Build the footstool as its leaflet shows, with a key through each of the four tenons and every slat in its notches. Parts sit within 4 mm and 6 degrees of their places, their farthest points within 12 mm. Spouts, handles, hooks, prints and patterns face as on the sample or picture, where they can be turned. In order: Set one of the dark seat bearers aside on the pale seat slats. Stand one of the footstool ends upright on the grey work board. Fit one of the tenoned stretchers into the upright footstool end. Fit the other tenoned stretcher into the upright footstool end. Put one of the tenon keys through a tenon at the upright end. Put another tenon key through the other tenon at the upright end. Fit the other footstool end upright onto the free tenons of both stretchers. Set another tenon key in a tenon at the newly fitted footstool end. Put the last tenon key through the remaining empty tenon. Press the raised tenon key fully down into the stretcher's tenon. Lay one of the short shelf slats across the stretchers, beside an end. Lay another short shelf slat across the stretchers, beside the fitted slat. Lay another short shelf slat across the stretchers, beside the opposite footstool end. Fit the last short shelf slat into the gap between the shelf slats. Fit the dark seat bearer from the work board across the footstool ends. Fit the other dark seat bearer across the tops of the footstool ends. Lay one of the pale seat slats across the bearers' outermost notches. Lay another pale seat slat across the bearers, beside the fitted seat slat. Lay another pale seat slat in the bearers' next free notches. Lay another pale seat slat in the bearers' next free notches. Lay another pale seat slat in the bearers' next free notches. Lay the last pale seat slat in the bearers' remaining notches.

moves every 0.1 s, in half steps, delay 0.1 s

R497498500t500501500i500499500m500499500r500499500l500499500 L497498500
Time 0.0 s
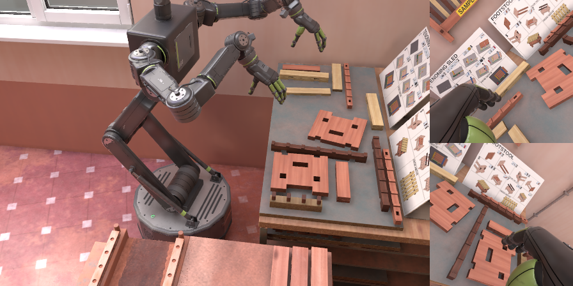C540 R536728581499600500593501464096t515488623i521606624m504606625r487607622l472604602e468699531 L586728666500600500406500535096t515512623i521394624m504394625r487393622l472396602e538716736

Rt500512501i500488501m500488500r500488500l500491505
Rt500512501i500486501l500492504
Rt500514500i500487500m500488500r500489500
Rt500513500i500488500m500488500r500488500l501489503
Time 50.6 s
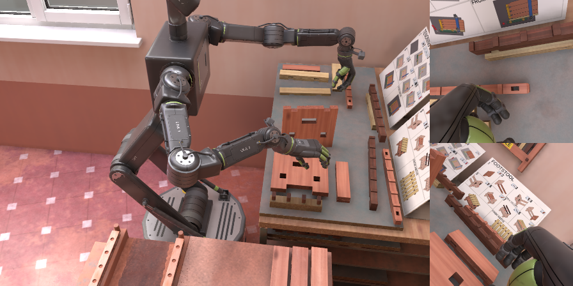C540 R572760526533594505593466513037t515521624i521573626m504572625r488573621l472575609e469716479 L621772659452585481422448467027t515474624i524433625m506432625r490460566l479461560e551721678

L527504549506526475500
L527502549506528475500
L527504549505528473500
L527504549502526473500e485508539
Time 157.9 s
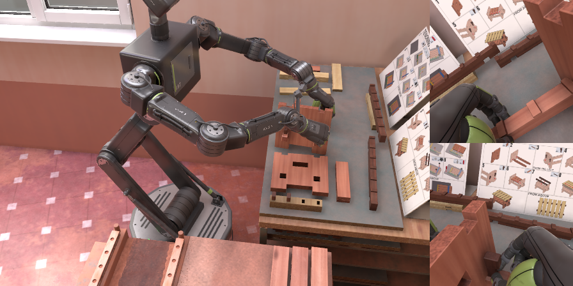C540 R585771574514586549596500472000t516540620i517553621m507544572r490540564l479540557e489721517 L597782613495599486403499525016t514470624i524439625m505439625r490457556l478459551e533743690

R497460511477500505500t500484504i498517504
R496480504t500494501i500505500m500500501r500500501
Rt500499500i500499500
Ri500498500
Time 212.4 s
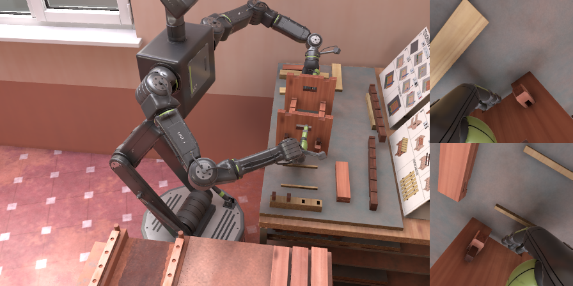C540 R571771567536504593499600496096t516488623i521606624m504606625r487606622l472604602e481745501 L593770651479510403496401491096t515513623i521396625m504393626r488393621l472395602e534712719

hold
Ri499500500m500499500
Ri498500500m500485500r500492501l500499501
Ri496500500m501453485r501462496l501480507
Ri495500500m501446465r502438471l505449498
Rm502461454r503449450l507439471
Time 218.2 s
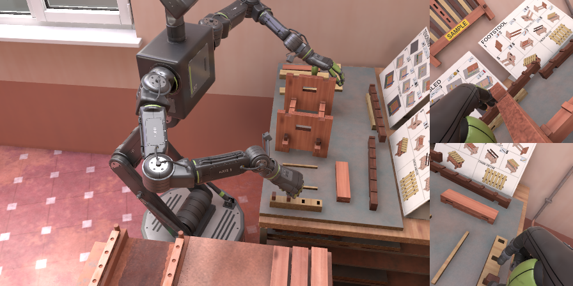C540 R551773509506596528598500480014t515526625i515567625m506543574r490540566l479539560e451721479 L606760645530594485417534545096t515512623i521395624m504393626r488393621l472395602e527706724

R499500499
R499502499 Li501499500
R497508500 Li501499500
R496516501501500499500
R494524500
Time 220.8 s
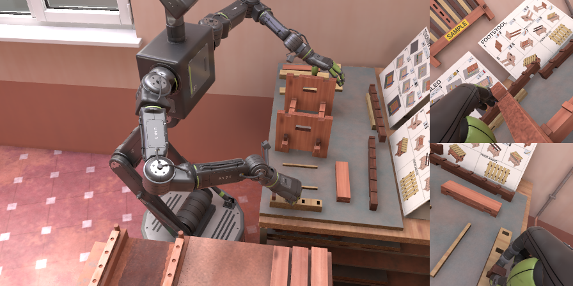C540 R551781509506596528598500481001t515536625i516559625m506544571r490540563l479539557e451725480 L606760645530594485417534545096t515512623i521395624m504393626r488393621l472395602e527706724

R499466501
R499458501m500500497r500501497l500500498
R497454500 Li500501500
R499454499m500500497l500501498 Li500502501
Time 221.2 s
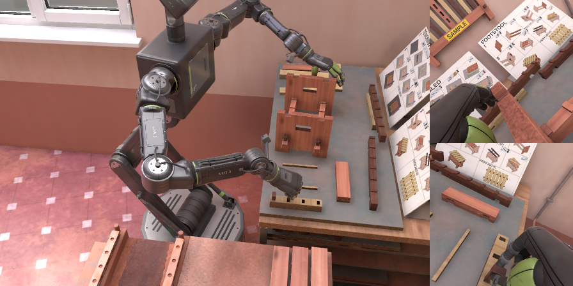C540 R551774509506596528598500481001t515536625i516559626m506544567r490541559l479540554e450722479 L606760645530594485417534545096t515512623i521395624m504393626r488393621l472395602e527706724

R497464500 Li500503501
R497474500m500501498r500501499 Li500504501
R497484500 Li500504501
Li500503501
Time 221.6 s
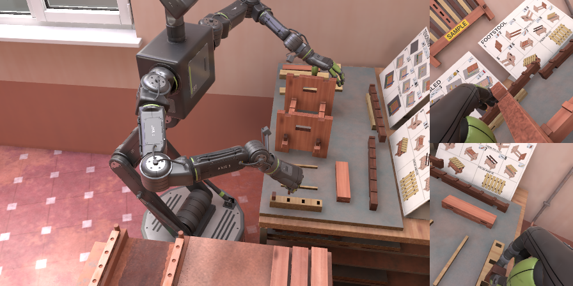C540 R551767509506596528598500481001t515536625i516559626m506545565r490541558l479541553e450720479 L606760645530594485417534545096t515512623i521399625m504393626r488393621l472395602e527706724

Li500503501
hold
hold
R496492496501496499500 L497486500
R490482493501492499500 L499470499
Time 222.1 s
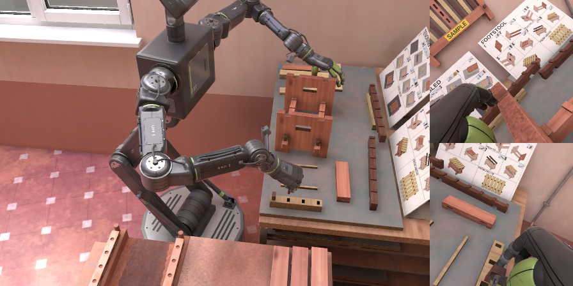C540 R550767509506596528598500481001t515536625i516559626m506545564r490542558l479541553e450720479 L606760645530594485417534545096t515513623i521402626m504393626r488393621l472395602e527706724

R482466484500484500500 L497444497500502497500i499500500
R474454475500476500500 L494424497
R468446470500472500500 L490412490500504500500i500497499
R465442467500470500500e482476495 L483412480501508501500i501493498
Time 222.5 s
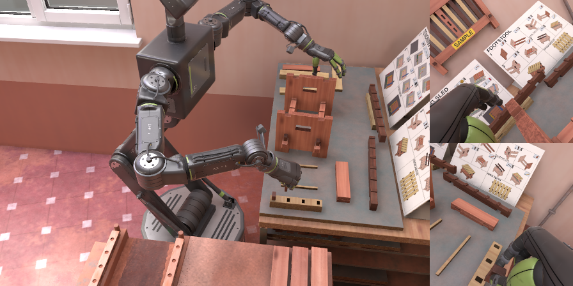C540 R546759505502596529600500495001t515536625i516559626m506545564r490542558l479541553e447717478 L606747644531594484418534545096t515513623i520402626m504393626r488393621l472395602e526705725

R465442467500466500500e487474495 L474428461501516501500i501493498
R465444467500466500500 L463448444500524500500
R465446470500466500500 L452468430500532500500
R464448468500466500500 L445482420500534500500i500499500e527492479
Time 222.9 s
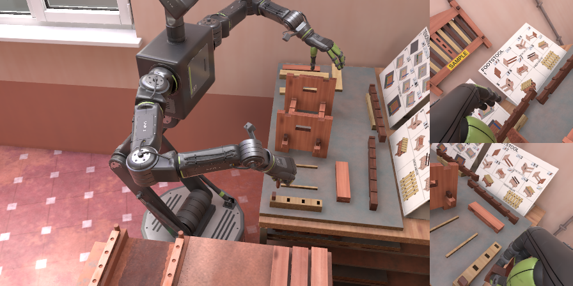C540 R539747498495596529598499519001t515536625i516559626m506545564r490542558l479541553e444712477 L599733634528594480425534557096t515513623i521395624m504393626r488393621l472395602e528703723

R464452468500466500500 L441490415500536500500e534490475
R465454467500466500500e506492500 L442496414500538500500e539492471
R467456468500466500500e517496500 L442500414500536500500
R465458470499466501500 L441498415499536501500
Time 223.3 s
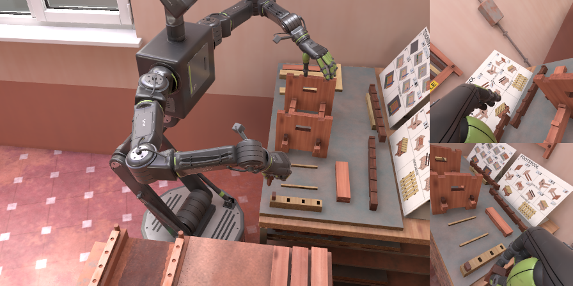C540 R531737490489596527590499544001t515536625i516559626m506545564r490542558l479541553e444709477 L587732615521594474443533575096t515513623i521394624m504393626r488393621l472395602e535702718

R468460472499470499500 L441496415499536501500
R472468477500474500500 L444496415499536501500
R479478484499482501500 L444498415500536500500e549492442
R489486491499488501500 L444498415500536500500
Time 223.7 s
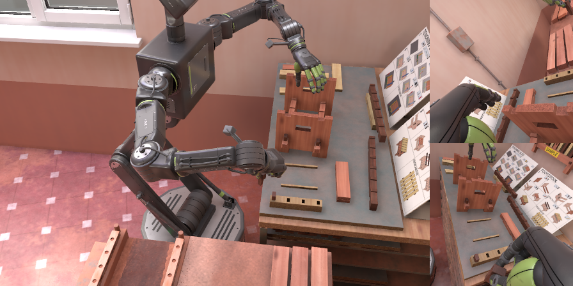C540 R525729484484596523579498562001t515536625i516559626m506545564r490542558l479541553e448707477 L574731596513594469466533588096t515513623i521394624m504393626r488393621l472395602e546701708

R493492496 L442498414497536500500
R497496500 L444498415499536501500
L442498417500538500500
L442498417500538500500e537496412
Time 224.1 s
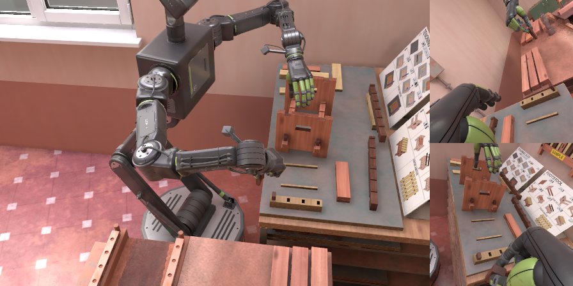C540 R524728483482596522576499565001t515536625i516559626m506545564r490542558l479541553e449707477 L562732576503594467491533594096t515513623i521394624m504393626r488393621l472395602e556701693

L444498415499536501500
L444498415497536500500
L442498414497536500500
L444500415499536501500
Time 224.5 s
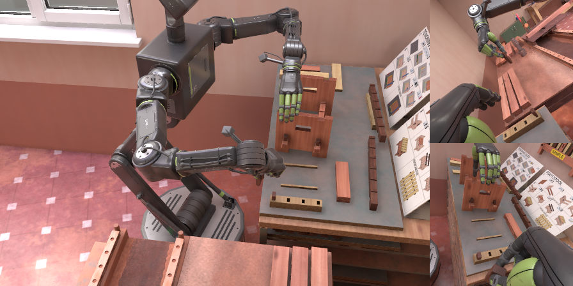C540 R524728483482596522576499564001t515536625i516559626m506545564r490542558l479541553e449707477 L549732557494594467518533593096t515513623i521394624m504393626r488393621l472395602e563701672

L444500415499536501500
L445500417500534500500e497514390
L449498424499532499500
L456498434499528499500
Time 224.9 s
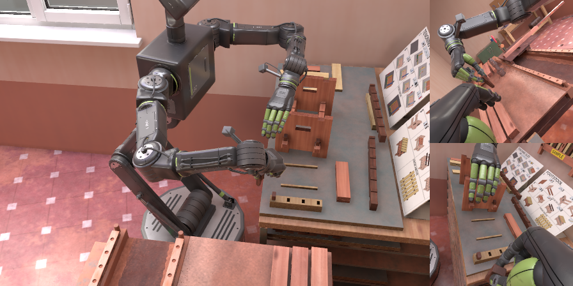C540 R524729483482596522576499564001t515536625i516559626m506545564r490542558l479541553e449707477 L537732538485594471542533585096t515513623i521394624m504393626r488393621l472395602e565705648

L467498454499520501500
L479498473499512501500
L492498491
L497498500499502499500
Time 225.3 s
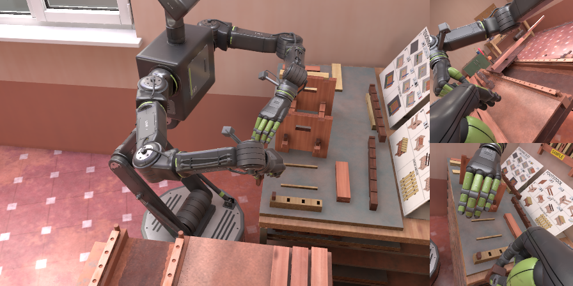C540 R524728483482596522576499564001t515536625i516559626m506545564r490542558l479541553e450707477 L531732528481594473553533578096t515513623i521394624m504393626r488393621l472395602e561708633

hold
hold
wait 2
R498498504 L500498506
R500496506 L500498508
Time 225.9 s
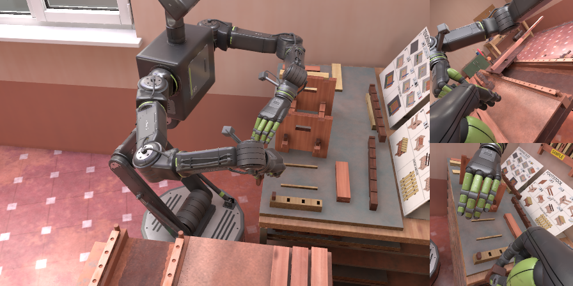C540 R524728483482596522576499564001t515536625i516559626m506545564r490542558l479541553e450707477 L531733528481594473553533578096t515513623i521394624m504393626r488393621l472395602e561709632

R500496506
hold
hold
hold
Re500494500 L499496501e499492496
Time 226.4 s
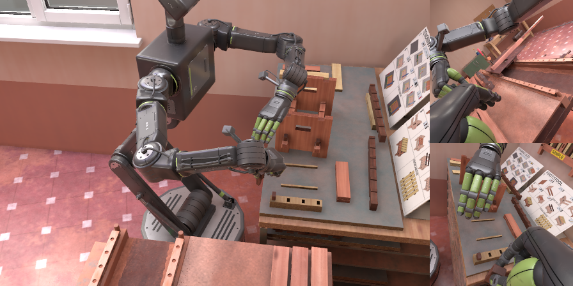C540 R524728483482596522576499564001t515536625i516559626m506545564r490542558l479541553e450707477 L531733529481594473553533578096t515513623i521394624m504393626r488393621l472395602e561709633

R498494504 L500494503
R498492504 L500492503
hold
R499494501
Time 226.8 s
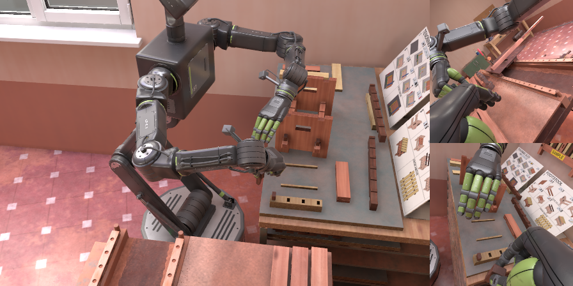C540 R524728484482596522576499564001t515536625i516559626m506545564r490542558l479541553e449706477 L531732528481594473553533578096t515513623i521394624m504393626r488393621l472395602e561707633

hold
hold
hold
B500500502
B500502508
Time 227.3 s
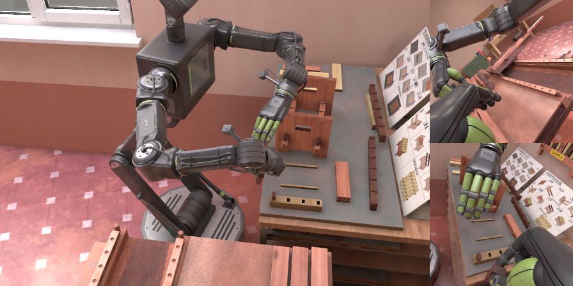C540 R524727483482596522576499564001t515536625i516559626m506545564r490542558l479541553e449706477 L531732528481594473553533578096t515513623i521394624m504393626r488393621l472395602e561707633

B500503517
B499505525
B499507532
Rt500509497 B499508539
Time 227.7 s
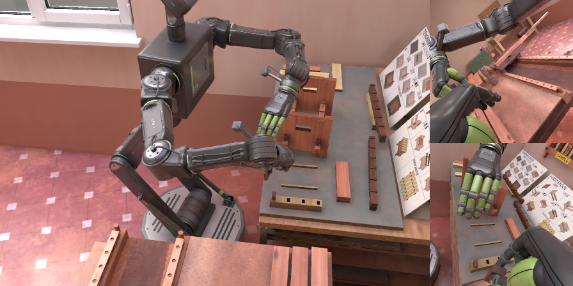C540 R532728489481596521573499569001t515536625i516559626m506545564r490542558l479541553e456706478 L536732534483594472549533581096t515513623i521394624m504393626r488393621l472395602e561707639

B499509546
B499510553
B499512559
B499513564
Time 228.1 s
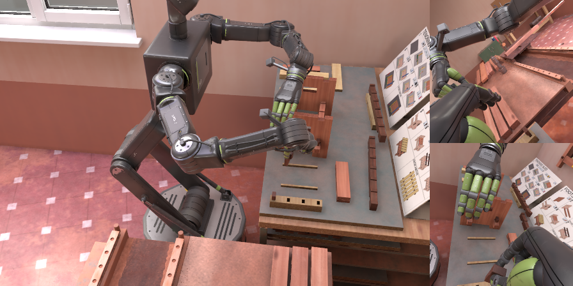C540 R550727506478596518562499579001t515536625i516559626m506545564r490542558l479541553e475706483 L547732551487594469536533587096t515513623i521394624m504393626r488393621l472395602e557707657

B498513568
B498514573
B498515576
B498516579
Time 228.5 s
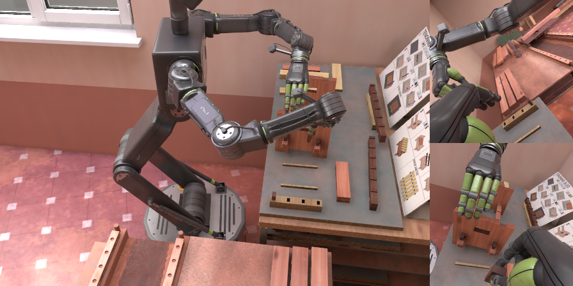C540 R571727534475596513544499590001t515536625i516559626m506545564r490542558l479541553e502706496 L559732578494594467517533593096t515513623i521394624m504393626r488393621l472395602e546707683

B498516581
B498516582
B498516583
B498516583
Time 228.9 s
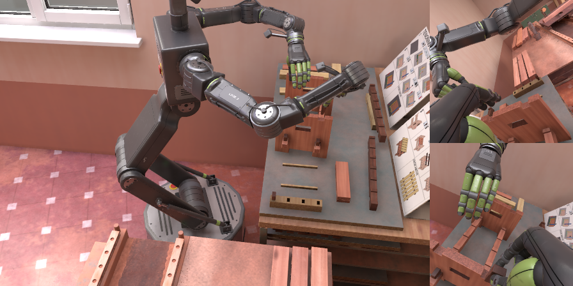C540 R588728573472596506520499598001t515536625i516559626m506545564r490542558l479541553e530706518 L566732612502594467494533594096t515513623i521394624m504393626r488393621l472395602e528707710

B498516581
B498516579
B498515577
B498515574
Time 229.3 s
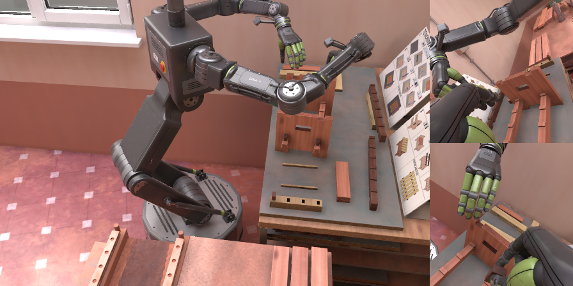C540 R595727613471596499495499600001t515536625i516559626m506545564r490542558l479541553e552706546 L563732646510594468471533590096t515513623i521394624m504393626r488393621l472395602e503707732

B498514570
B498513565
B498511560
B499511554
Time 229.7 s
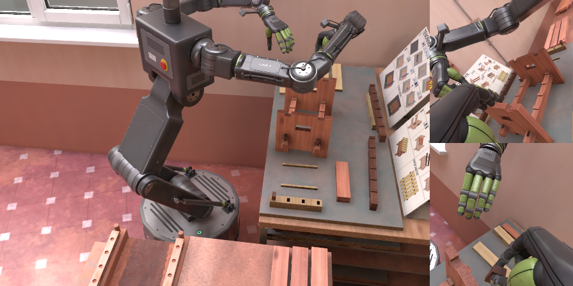C540 R592727648472596493475499597001t515536625i516559626m506545564r490542558l479541553e565706575 L555732674517594471453533582096t515513623i521394624m504393626r488393621l472395602e477707745

B499510548
B499508541
B499506534
B500505527
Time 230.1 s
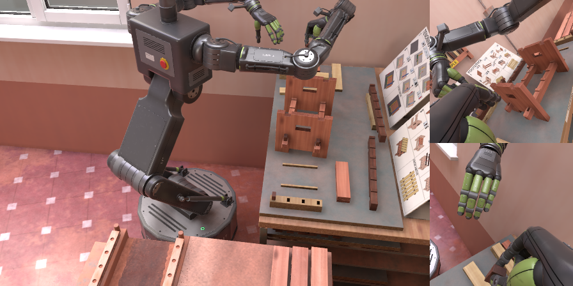C540 R587727671473596490462499592001t515536625i516559626m506545564r490542558l479541553e570706596 L546732691520594473442533574096t515513623i521394624m504393626r488393621l472395602e458707751

B500504519
B500502511
hold
hold
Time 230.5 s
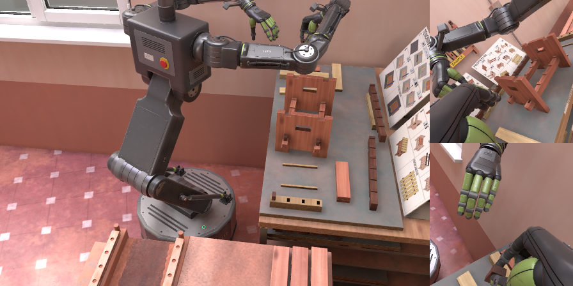C540 R584727679474596488457499590001t515536625i516559626m506545564r490542558l479541553e572706605 L542732697522594475438533571096t515513623i521394624m504393626r488393621l472395602e449707752

R502504493500496500500 L500514497
R507510487500492500500 L500532497
R510514479500484500500 L500554497
R513518471501476499500 L497572497
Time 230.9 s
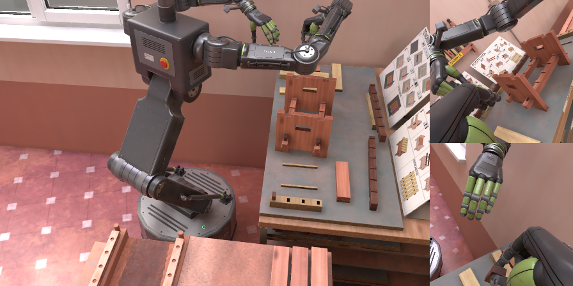C540 R586729676474596487453499588001t515536625i516559626m506545564r490542558l479541553e572706605 L543737696522594475438533571096t515513623i521394624m504393626r488393621l472395602e450710752

R515524464501470499500 L497582497e493544496
R516528459500468500500 L497578497
R518530458499468499500 L496558498500498500500
R519532457499468499500 L494534497
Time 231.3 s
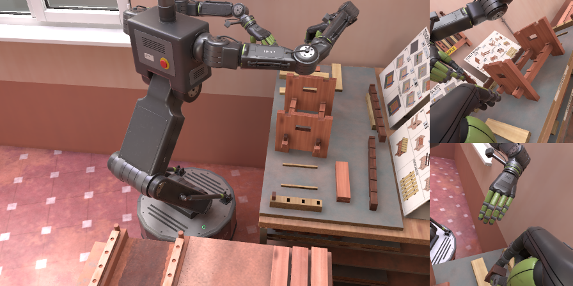C540 R590735668478596483435499576001t515536625i516559626m506545564r490542558l479541553e572708606 L543754696521594475438533571096t515513623i521394624m504393626r488393621l472395602e449719751

R518534458500466500500 L496514498
R518538458500466500500e503494514
R519540459501466499500e503476509
R519540457501466499500e503472509
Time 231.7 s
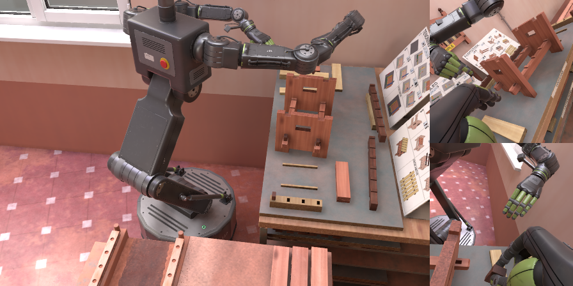C540 R595744659483596478418498557001t515536625i516559626m506545564r490542558l479541553e572708609 L543758696522594475438533571096t515513623i521394624m504393626r488393621l472395602e448722751

R519542457500466497500e503476511
R518544458500468497500e502484517 Le503502497
R516542462500470500500e501494518
R512538466500474500500e502502517
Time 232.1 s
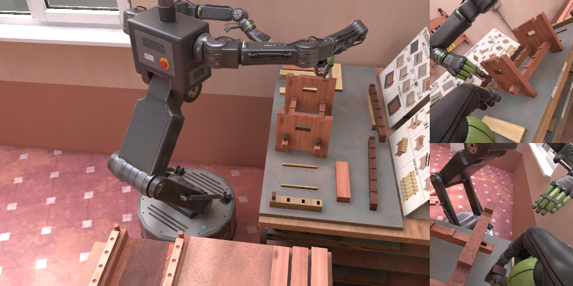C540 R600754649489596475406499535001t515536625i516559626m506545564r490542558l479541553e572703610 L543757696522594475438533571096t515513623i521394624m504393626r488393621l472395602e448722751

R508528476501480499500e503504511
R505516485500488497500
R500504492499494499500
hold
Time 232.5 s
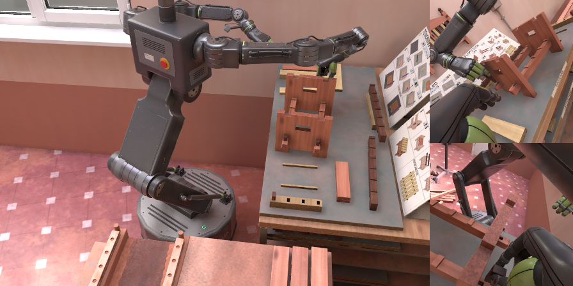C540 R603760645493596474403499523001t515536625i516559626m506545564r490542558l479541553e572704612 L543757696522594475438533571096t515513623i521394624m504393626r488393621l472395602e448722751

Rt502509498
hold
hold
hold
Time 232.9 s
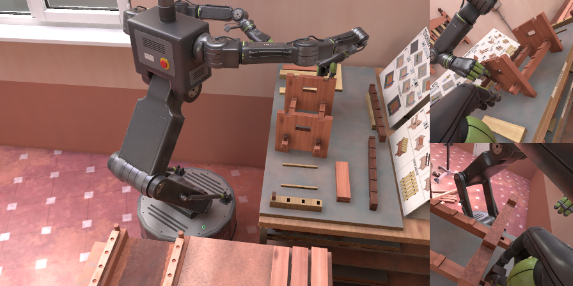C540 R603760645493596474403499523001t515536625i516559626m506545564r490542558l479541553e572704612 L543757696522594475438533571096t515513623i521394624m504393626r488393621l472395602e448722751

R496498501
hold
R496496501
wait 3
R496498498
R496500496503502500500
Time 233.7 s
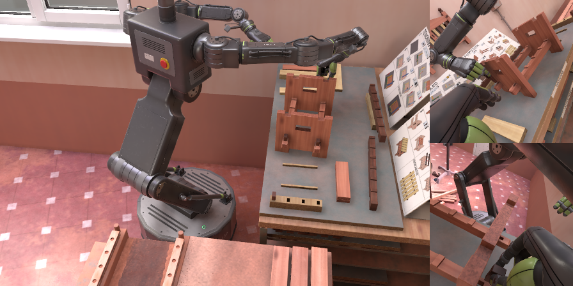C540 R603760645493596474403499523001t515536625i516559626m506545564r490542558l479541553e572704612 L543757696522594475438533571096t515513623i521394624m504393626r488393621l472395602e448722751

R499502493503504500500
R500504489503504500500
R500506489503504500500
R499506490503504500500
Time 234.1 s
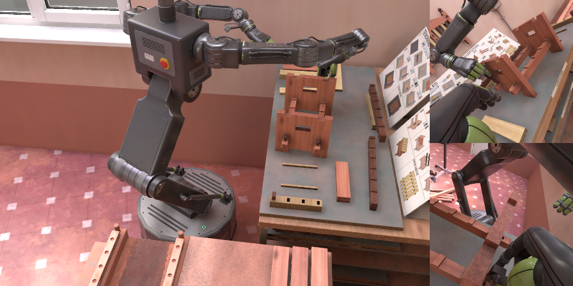C540 R603761644492597476403498525001t515536625i516559626m506545564r490542558l479541553e572704611 L543757696522594475438533571096t515513623i521394624m504393626r488393621l472395602e448722751

R497506494
R497506497
R499504499
R497504500
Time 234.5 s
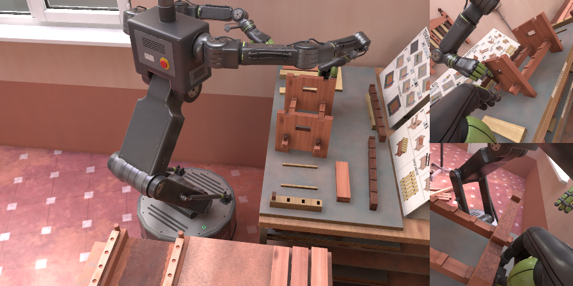C540 R603763642492597477404498526001t515536625i516559626m506545564r490542558l479541553e572705610 L543757696522594475438533571096t515513623i521394624m504393626r488393621l472395602e448722751

R496504498t500510497
R496504498
hold
hold
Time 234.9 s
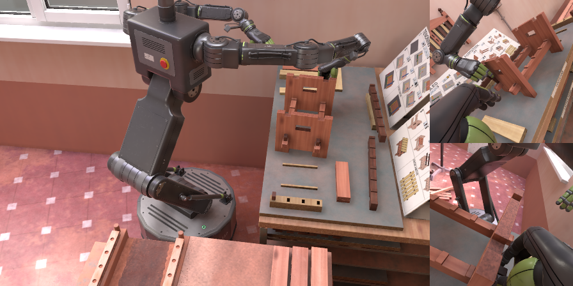C540 R603764642492597477404498526001t515536625i516559625m506545564r490542558l479541553e572706610 L543757696522594475438533571096t515513623i521394624m504393626r488393621l472395602e448722751

hold
hold
R496500498
R497500497503500500500
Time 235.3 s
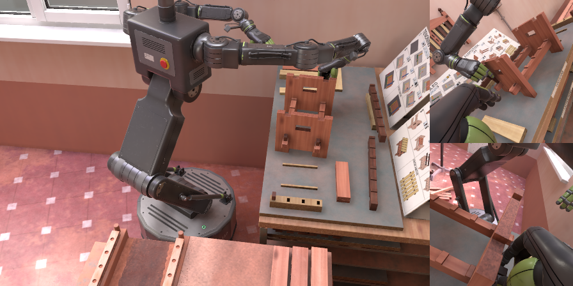C540 R603764642492597477404498526001t515536625i516559626m506545564r490542558l479541553e572706610 L543757696522594475438533571096t515513623i521394624m504393626r488393621l472395602e448722751

R496502496
R496504496
R496506496
R497506497
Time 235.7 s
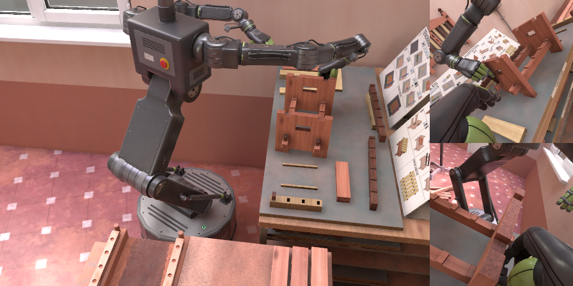C540 R603765642492597478404498526001t515536625i516559625m506545564r490542558l479541553e572706609 L543757696522594475438533571096t515513623i521394624m504393626r488393621l472395602e448722751

R496506498
R496504498
hold
hold
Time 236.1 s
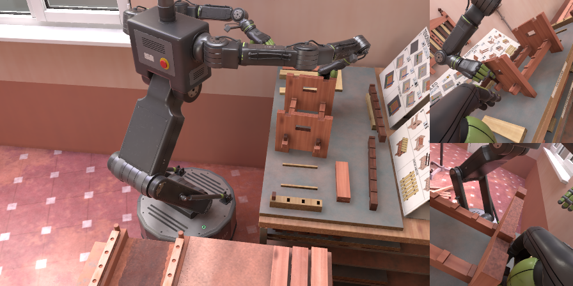C540 R603766642492597478404498526001t515536625i516559626m506545564r490542558l479541553e572706609 L543757696522594475438533571096t515513623i521394624m504393626r488393621l472395602e448722751

hold
Ll500501501
Li499500500m500507500r500502500
Li497500500m500531495r500520501l500508504
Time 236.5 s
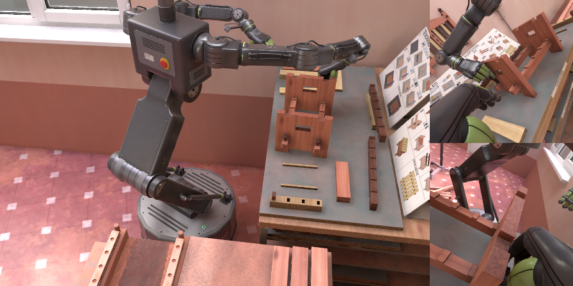C540 R603766641492597478404498526001t515536625i516559626m506545564r490542558l479541553e572707609 L543757696522594475438533571096t515512623i521394624m504394626r488393621l472395602e448722751

Li495500500m501553475r501551487l503537506
Lm502550459r502561458l507560486
Li497500500m502528458r502540448l506552457
Lr502512462l506523454
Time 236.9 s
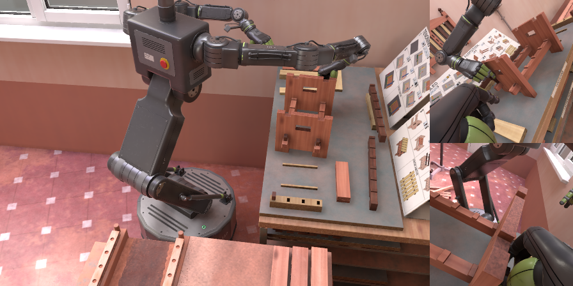C540 R603766641492597478404498526001t515536625i516559626m506545564r490542558l479541553e572707609 L543757696522594475438533571073t515512623i516396624m505453592r489456592l476451598e448722751

Lm500501491r501500485l500503476
Lm500500497l499498493
Rt501507498i501493498 Lt500495502i500510502r500500499l500499497
Rt500502499i500498499 Lt500488502i500516502r500500499
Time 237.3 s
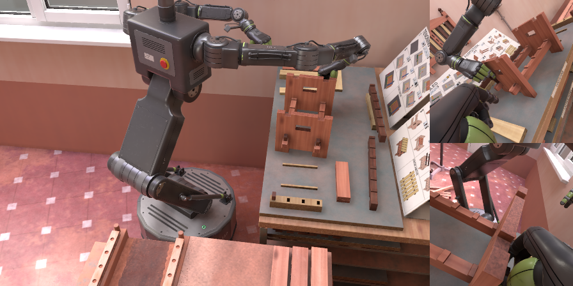C540 R603766641492597478404498526001t515536625i516559626m506545564r490542558l479541553e572707609 L543757696522594475438533571072t515512623i515395624m506456575r490460567l479461562e448722751

Rt500499500i500501500 Lt500488501i500515501
Rt500497500i500503500 Lt500488500i500511500
Rt500495500i499505500 Lt500490500i500510500
Rt500488500i499511500m500500502r500500502l500498502 Lt500489500i500510500
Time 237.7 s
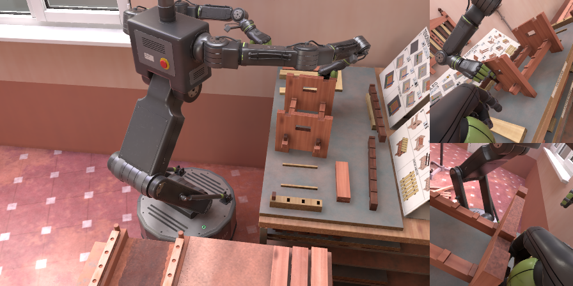C540 R603766641492597478404498526005t515533625i516562626m506545564r490542558l479541553e572707609 L543757696522594475438533571046t515497625i515414626m506456575r490460566l479461560e448722751

Rt500491500i499507500m500497505l501498503 Lt500489500i500511500
Ri500503500m500499504r500499506l500499505 Lt500490500i500512500
Rl500500504 Lt500491500i500506500
Rm500500502r500499505 Lt500491500i500506500
